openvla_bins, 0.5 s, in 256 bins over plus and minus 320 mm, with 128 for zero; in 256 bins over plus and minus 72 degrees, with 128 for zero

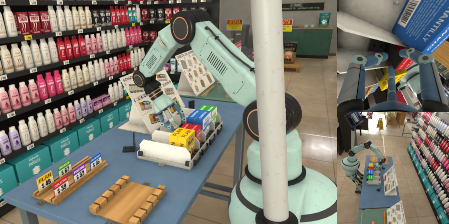R 39 62 1182, 55 83 4, 71 -44 -56, 35, tips 0 -21 143, 25 10 146, -26 10 146. Base. Camera 565, -3 -94 -35

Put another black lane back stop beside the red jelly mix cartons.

128 131 129 128 128 128 35 128 128 128 128 128 128 128 128 128 128 128 128
